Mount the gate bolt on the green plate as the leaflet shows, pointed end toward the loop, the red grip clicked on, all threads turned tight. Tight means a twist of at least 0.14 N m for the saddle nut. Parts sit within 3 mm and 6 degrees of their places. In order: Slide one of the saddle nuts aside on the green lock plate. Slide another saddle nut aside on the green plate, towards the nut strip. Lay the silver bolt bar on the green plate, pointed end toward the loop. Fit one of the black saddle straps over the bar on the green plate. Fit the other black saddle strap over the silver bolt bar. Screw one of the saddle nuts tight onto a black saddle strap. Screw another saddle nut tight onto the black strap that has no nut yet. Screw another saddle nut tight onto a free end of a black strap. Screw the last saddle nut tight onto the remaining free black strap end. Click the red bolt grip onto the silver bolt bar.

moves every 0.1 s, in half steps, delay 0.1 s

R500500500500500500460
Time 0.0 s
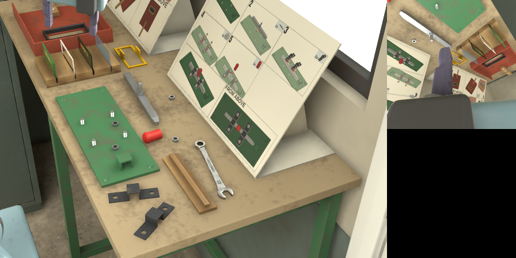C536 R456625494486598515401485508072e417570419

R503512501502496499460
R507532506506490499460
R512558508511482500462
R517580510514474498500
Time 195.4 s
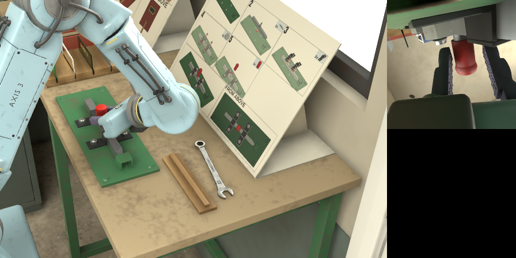C536 R458674500424542550445500417033e451588454

R508424492499500498500
R510406493498500496517
R510398493496502491500
R508400492495504485500
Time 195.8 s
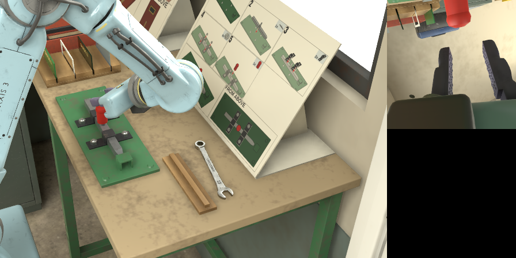C536 R460658498425543550445500417033e444582446

R503400492492506471500
R501404493485508456500
R498422495481510441500
R498442495478514429500
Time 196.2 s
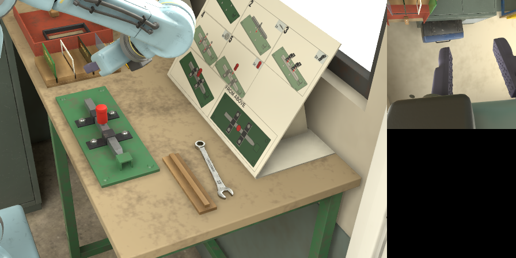C536 R461637497438562549442507419049e429573431

R497470497480514435500
R497500499485512446500
R500540500488508464500
R499564498493506475500
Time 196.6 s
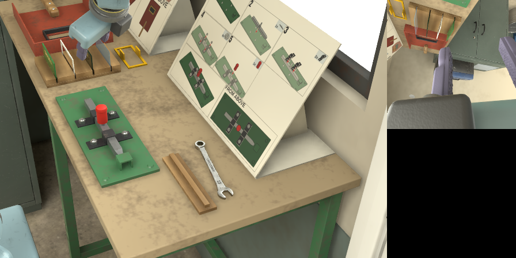C536 R461630496479588542442523422050e417570416

R500564500
R500550500498500496500
R502528499
R500510500
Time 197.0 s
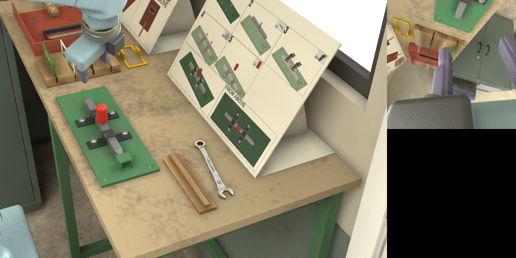C536 R460643496490591540443528422050e416570416

hold
hold
hold
hold
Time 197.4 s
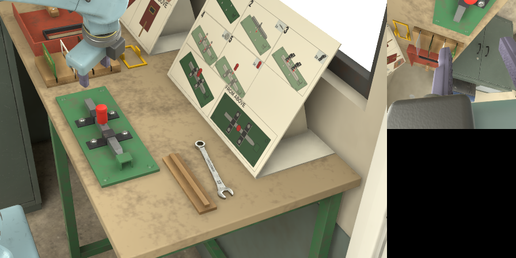C536 R460644496490591540444528422050e416570416

hold
hold
hold
hold
